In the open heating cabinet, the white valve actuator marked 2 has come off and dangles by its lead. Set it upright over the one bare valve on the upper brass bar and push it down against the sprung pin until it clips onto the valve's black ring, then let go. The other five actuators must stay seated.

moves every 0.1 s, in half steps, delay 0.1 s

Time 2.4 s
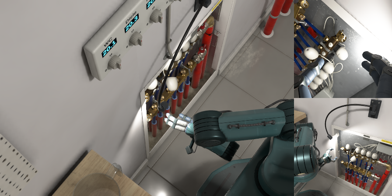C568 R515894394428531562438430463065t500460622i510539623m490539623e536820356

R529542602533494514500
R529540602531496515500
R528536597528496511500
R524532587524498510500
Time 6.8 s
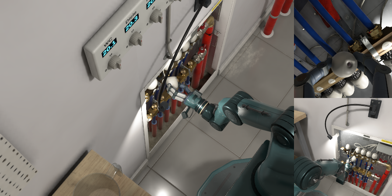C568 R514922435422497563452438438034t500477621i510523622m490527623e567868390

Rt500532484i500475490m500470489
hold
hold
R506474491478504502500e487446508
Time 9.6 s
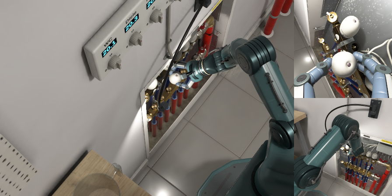C568 R514891429433574506460458581034t500477621i510522622m490527623e568799403

R451498519500508490500
R456498526499508496500
R464500525500508500500
R473504519502508502500
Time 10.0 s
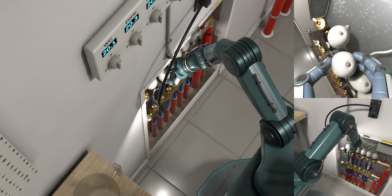C568 R504892433439578509462461584034t500477621i510522622m490527623e558799402

R480508514502508500500
R489508508500506500500t500542472m500461483
R498508502
R500506500
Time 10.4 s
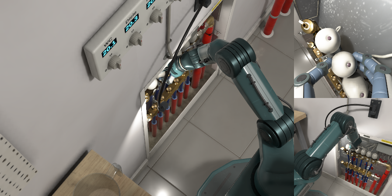C568 R500894435439578512466460585034t500477621i510522622m490527623e555802402

R502508498
R502510498
R502510500
R500514500
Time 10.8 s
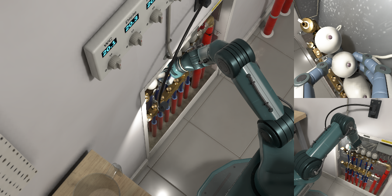C568 R500895435438578512466460585034t500477621i510522622m490528623e555803403

R502520500
R502524500
R502528502
R502528502
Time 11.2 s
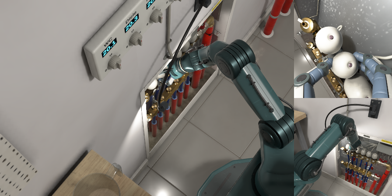C568 R500896435438577513466459585033t500478620i510523622m490529623e554804403

hold
R501526504
hold
R501524504
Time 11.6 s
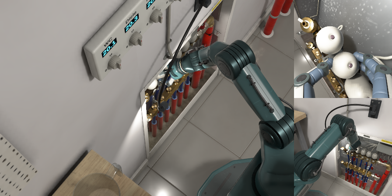C568 R500896435438577513466458584033t500479620i510523622m490529623e554805403

R501516504
R503506504
R503498504
R503494504
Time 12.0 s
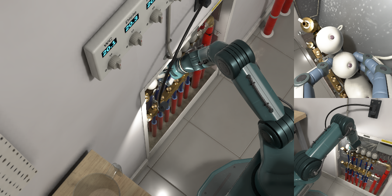C568 R500896435438578513466459585033t500478620i510523622m490529623e554804403

R503492504
R502494502
hold
hold
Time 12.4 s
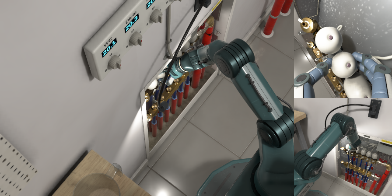C568 R500896435439578512466460585033t500477621i510522622m490527623e554803403

R502498502t500539476i500469485m500464485
Rt500523491i500484494m500479494
Rt500499500i500503500m500498499
R504496501t500490501i500511500m500505500
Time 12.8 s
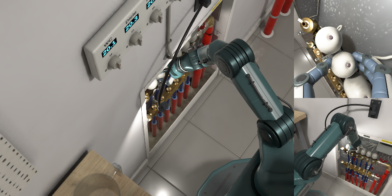C568 R500896435439578512466460585034t500476621i510522622m490528623e554803403

R510490498t500489501i500512500m500506500
R519484492t500490501i500511500
R528476487t500496501i500504501
R540468483t500497500i500504500m500504500e538468485
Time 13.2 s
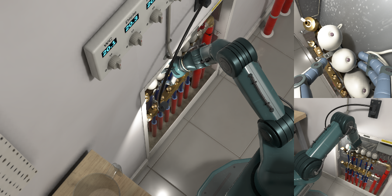C568 R503893435439578512466460585054t500465622i510533623m490533623e556801402

R554464474t500490500i500511500m500512500
R567462465t500482500i500519500m500519500
R570466459t500476500i500525500m500525500
R565472458t500483500i500519500m500519500
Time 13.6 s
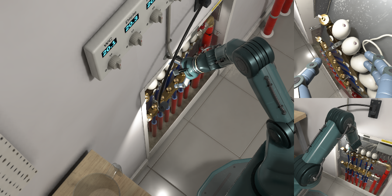C568 R515886429439578513466460585080t500452623i510547624m490547623e565793398

R552480464t500488499i500511499m500512499
R536488475i500504500m500504500
R518494487
hold
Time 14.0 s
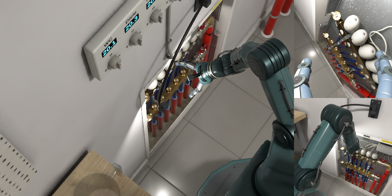C568 R525882423439578513466460585106t500437622i510563623m490563623e574787394

hold
hold
hold
hold
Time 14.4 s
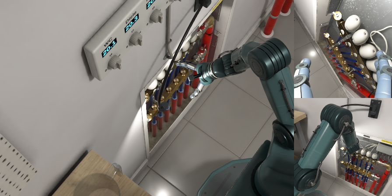C568 R525882423439578512466460585106t500436622i510563623m490563623e574786394

hold
hold
hold
hold
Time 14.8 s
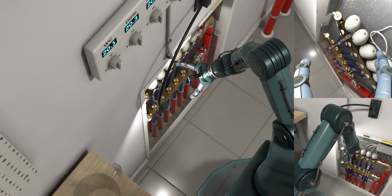C568 R525882423439578512466460585106t500436622i510563623m490563623e574786394

hold
hold
hold
hold
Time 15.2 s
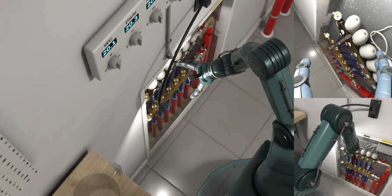C568 R525882423439578512466460585106t500436622i510563623m490563623e574786394

hold
hold
hold
hold
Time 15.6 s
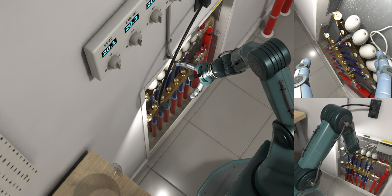C568 R525882423439578512466460585106t500436622i510563623m490563623e574786394

done
